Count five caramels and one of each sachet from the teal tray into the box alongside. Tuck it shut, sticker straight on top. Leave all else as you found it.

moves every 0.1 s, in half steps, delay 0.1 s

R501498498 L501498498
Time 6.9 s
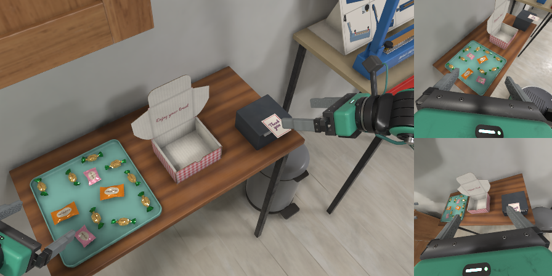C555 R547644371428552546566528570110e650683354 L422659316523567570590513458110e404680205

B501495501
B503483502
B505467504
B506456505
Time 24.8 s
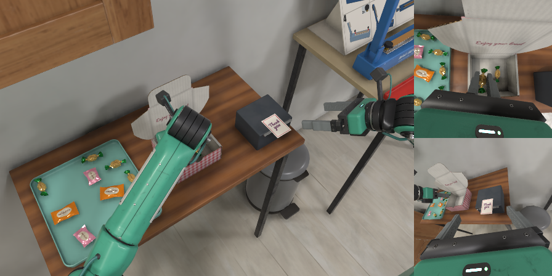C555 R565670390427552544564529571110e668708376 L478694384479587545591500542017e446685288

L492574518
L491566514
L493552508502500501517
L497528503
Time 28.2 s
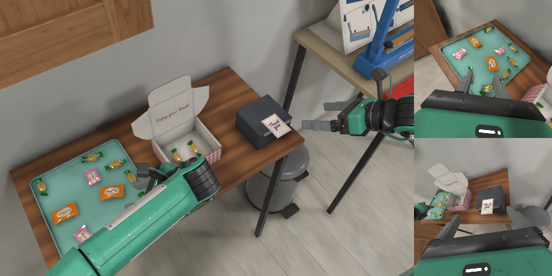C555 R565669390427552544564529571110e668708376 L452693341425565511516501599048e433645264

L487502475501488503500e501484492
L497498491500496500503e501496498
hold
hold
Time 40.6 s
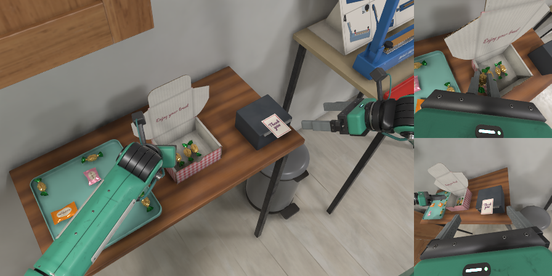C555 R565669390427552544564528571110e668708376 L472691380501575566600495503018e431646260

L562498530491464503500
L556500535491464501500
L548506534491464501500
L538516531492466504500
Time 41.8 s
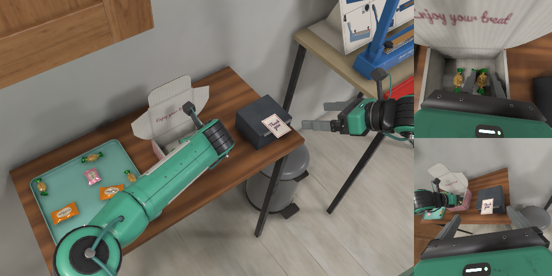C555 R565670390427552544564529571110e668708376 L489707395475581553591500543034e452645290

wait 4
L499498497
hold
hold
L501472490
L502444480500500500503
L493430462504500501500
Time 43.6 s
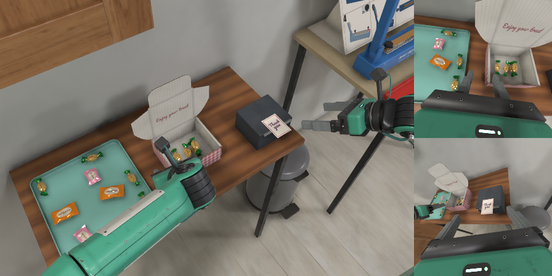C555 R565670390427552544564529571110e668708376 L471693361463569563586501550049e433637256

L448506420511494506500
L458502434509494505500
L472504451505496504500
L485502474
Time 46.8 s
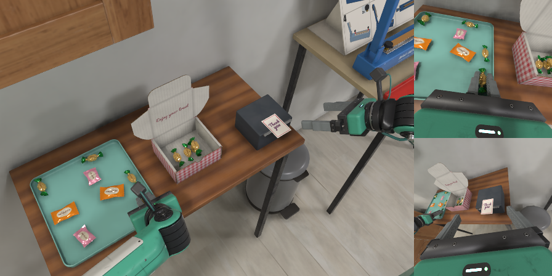C555 R565670390427552544564528571110e668708376 L458704352459564566585500552018e426646243

L527404494487504494500
L545416518487504494500
L555436545487504494500
L557458573487504494500e540462584
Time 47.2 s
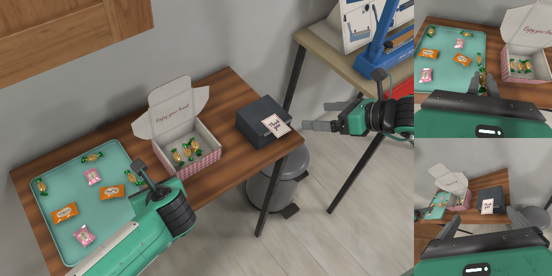C555 R565669390427552544564528571110e668708376 L466686353465571561587501550018e432633248

L552478588489504494500e546474594
L541494595489504494500e545492596
L528508595490504493500e542508591
L516532583490506493500
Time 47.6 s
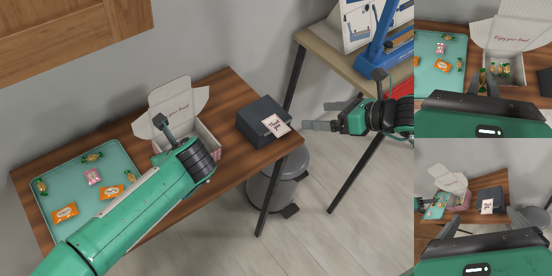C555 R565670390427552544564528571110e668708376 L477682373470579554588501547018e442630269

L505558563491506495500
L497576541491504495500
L494582525491504495500
L493574515494504494500
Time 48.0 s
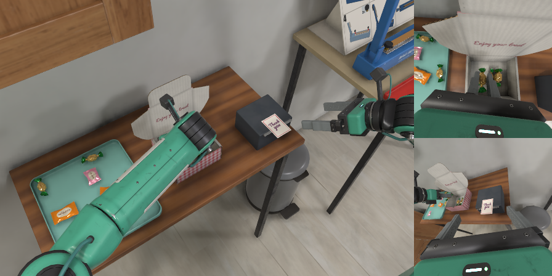C555 R565670390427552544564528571110e668708376 L478696386476585548590501544018e445639280

L495560509495502496517
L495534503
L498510499
hold
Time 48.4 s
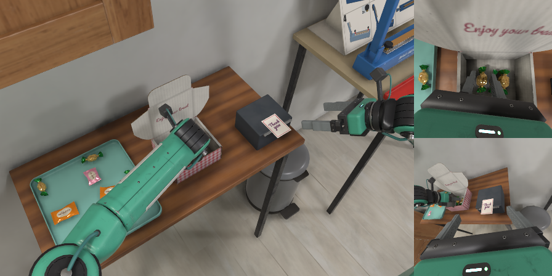C555 R565670390427552544564529571110e668708376 L477707389479587545591500542035e445644283

hold
hold
hold
hold
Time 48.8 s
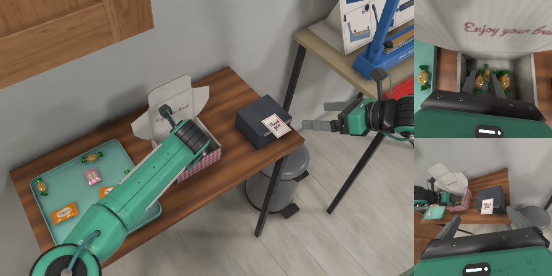C555 R565670390427552544564529571110e668708376 L477707389478586545591500542035e445644283

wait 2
L499468489e501482492
L498436479e498466480
L486418466504498501500e487462462
L464420455509498505500e476466444
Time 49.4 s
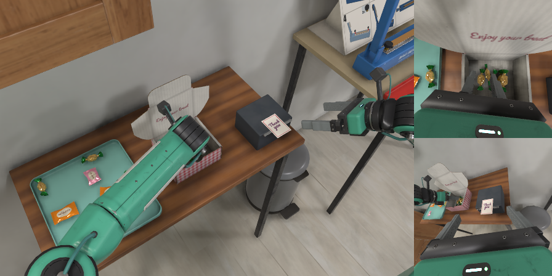C555 R565670390427552544564529571110e668708376 L477698386478586546591500542035e444638278

L439436447515496507500e465476426
L421458443517494507500
L411480449518492510500
L403494456518492510508
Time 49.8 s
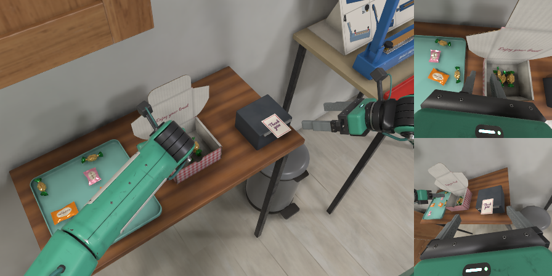C555 R565669390427552544564529571110e668708376 L462686375472579554589500546035e435635260

L398508465520492510500e464526430
L397518474521492513506e469530438
L399526480519492512500e473538447
L404530484518494510503e476546457
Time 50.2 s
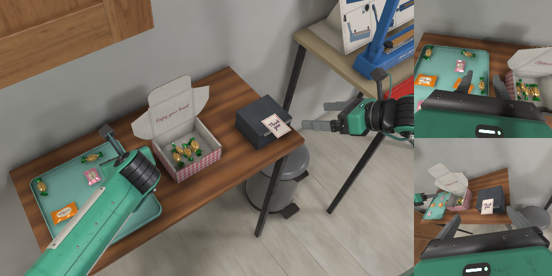C555 R565670390427552544564528571110e668708376 L440688368462567563586501551049e428642245

L420528489516494509500e482538465
L442520492513496506500e488530477
L470508495507498504500e494516487
hold
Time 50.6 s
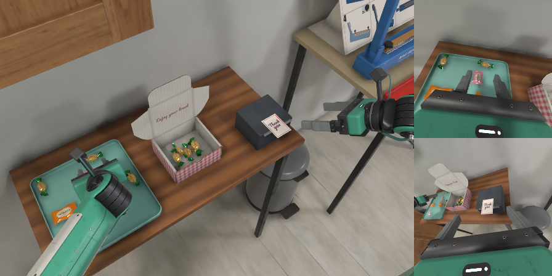C555 R565669390427552544564528571110e668708376 L423694366456558568584500555052e425649239

L501498498
hold
hold
hold
L503498499
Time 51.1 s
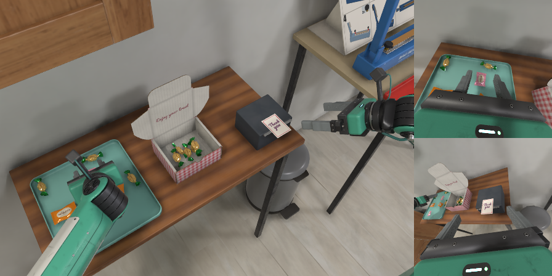C555 R565670390427552544564528571110e668708376 L423694366455558568584500555052e425649239

L504498501
hold
hold
hold
L497516503
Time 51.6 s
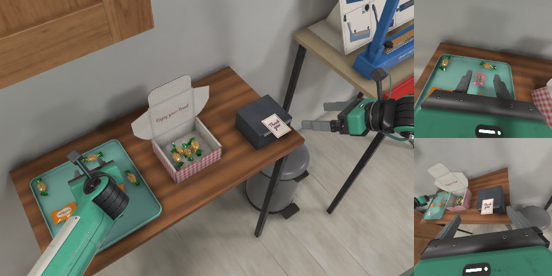C555 R565670390427552544564528571110e668708376 L423694366455558568584500555052e425649239

L490536512
L489546515500502500500
L489546515e499520516
L489542513500502500500e500518519
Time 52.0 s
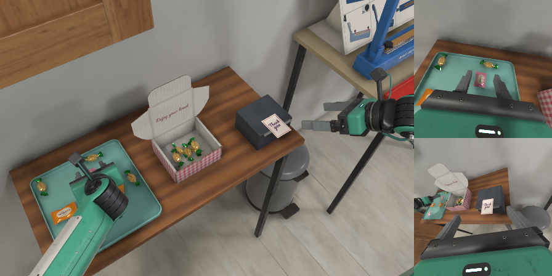C555 R565670390427552544564528571110e668708376 L421703369456558568584500554052e424653243

L490536512e501516517
L496522505
hold
hold
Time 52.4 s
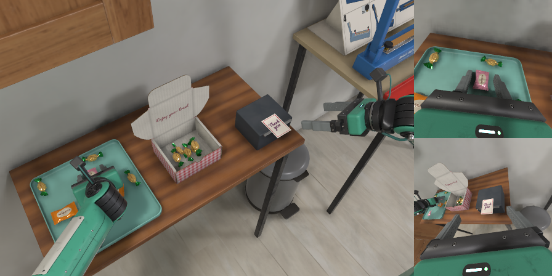C555 R565670390427552544564528571110e668708376 L419709371456558569584501554052e424655245

L501496498502500501469
hold
hold
hold
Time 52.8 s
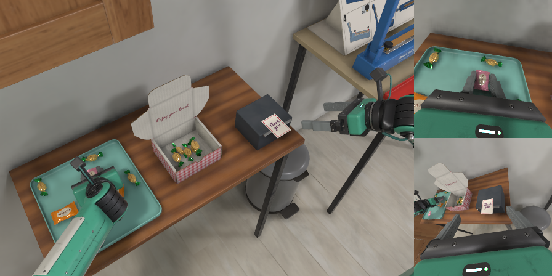C555 R565669390427552544564528571110e668708376 L420709371456557569584500553021e424656245

L501496498
L501480498
L503460499
L516448501
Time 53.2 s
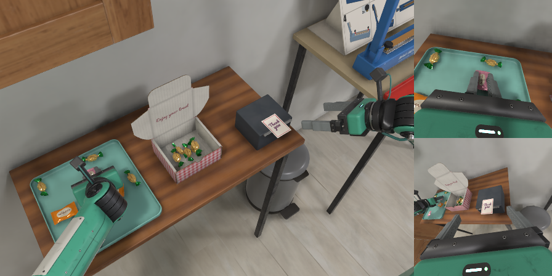C555 R565670390427552544564528571110e668708376 L420706371456557569585500553021e425654244

L530450503
L534462507e509476518
L530476505
L518488502
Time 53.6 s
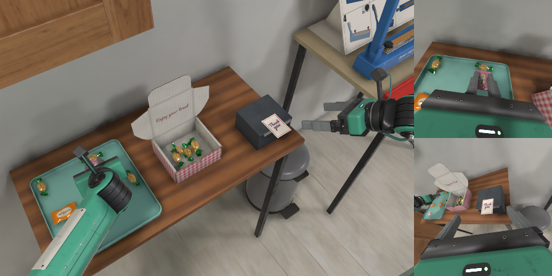C555 R565669390427552544564528571110e668708376 L426697372456557569585500553021e426649246

hold
hold
L529494501497504497500
L562488503495506496500
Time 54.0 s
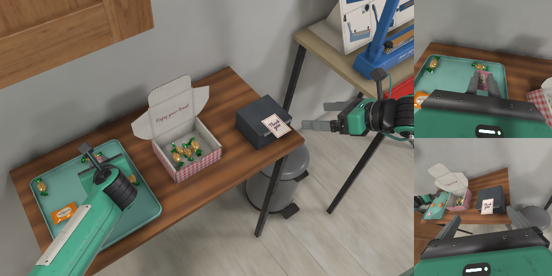C555 R565670390427552544564528571110e668708376 L428697373456558569585500553021e426649247

L586482506492506498500e518474537
L598482510489506494500e523468547
L603482514489506494500e527472555
L601484518489508494500e530476558
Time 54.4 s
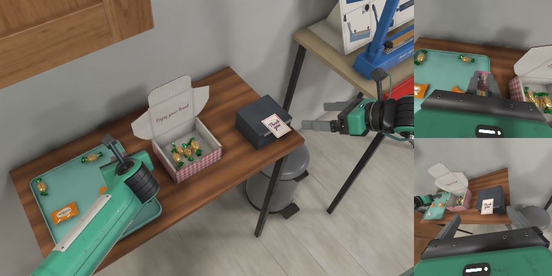C555 R565669390427552544564528571110e668708376 L447693375462564567587500549021e431643256

L602486524489508494500e534476563
L599486532491506495500e539480569
L595494539491508495500e544486573
L587504542491508495500
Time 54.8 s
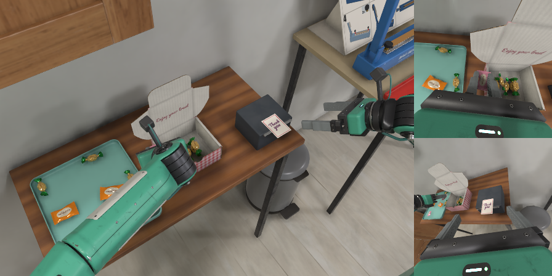C555 R565670390427552544564528571110e668708376 L469691382468570564590501544021e439638270

L568526543493506496500
L547550538495504496500
L519558525
L502550513500500500521
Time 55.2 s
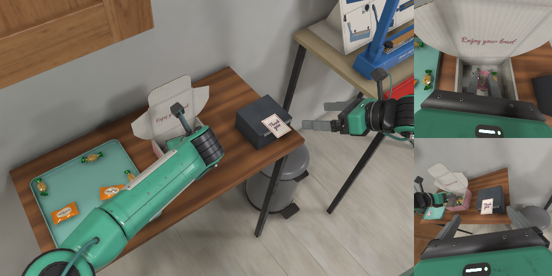C555 R565670390427552544564529571110e668708376 L483699391473574561591500540021e446642282

L497528503e503516511
L501508498e501502503
Le501502503
hold
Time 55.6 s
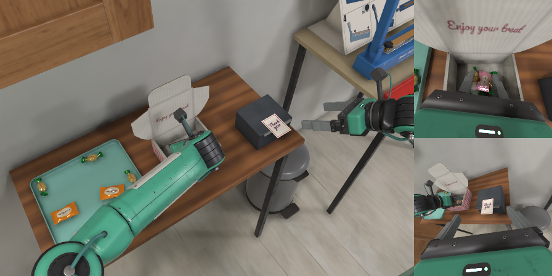C555 R565669390427552544564528571110e668708376 L483704392472574561591500541042e446644284

hold
L499500497
hold
hold
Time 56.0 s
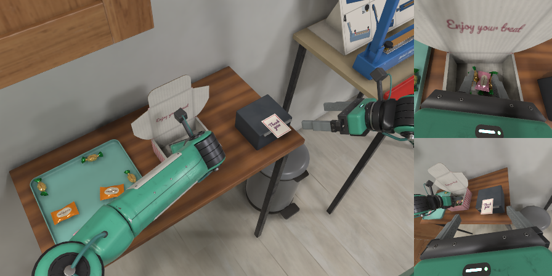C555 R565670390427552544564529571110e668708376 L483704392473574561591500541042e446644283

hold
L501472490
L499446483
L489440475502492501500
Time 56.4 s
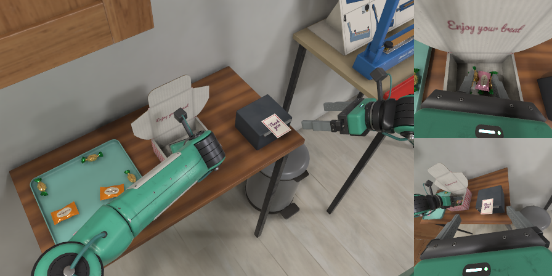C555 R565670390427552544564529571110e668708376 L483700391473574561591500540042e445641282

L476452469501482503503e501468484
L471468472503474505500e507470492
L468482475503468505500
L464494476503466505500
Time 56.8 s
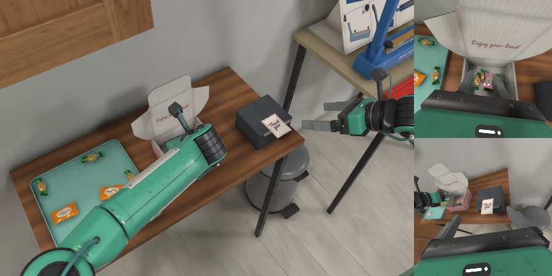C555 R565669390427552544564529571110e668708376 L478691385462573557584501554045e446635279

L462496475503464505503
L460500473503464505500
L459500472503464505500
L459502472503464505500
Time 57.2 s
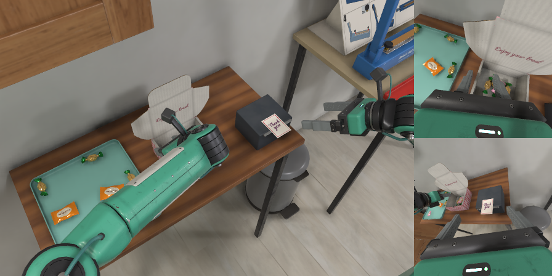C555 R565670390427552544564529571110e668708376 L469691380446570546567503574048e447634280

L459502470503466505503
L461502471502466507500e510496509
L459502470502464507500e510496509
L463500471503466505500
